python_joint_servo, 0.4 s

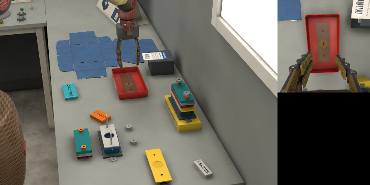R joints -34 47 22 56 0 54 -56, 659 430 134, 2 0 -100, 100 0 2, 62. Torso joints 292. Base. Camera 361 -1373 1059, 16 84 -51, 98 -19 -1
arm.servo_j([-0.600, 0.816, 0.382, 0.982, -0.005, 0.939, -0.971])
arm.gripper.move(0.062)
torso.move(0.292)
base.move(0.000, 0.000, 0.000)

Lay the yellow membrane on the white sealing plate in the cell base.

arm.servo_j([-0.480, 0.634, 0.447, 1.155, 0.006, 0.890, -1.099])
arm.gripper.move(0.070)
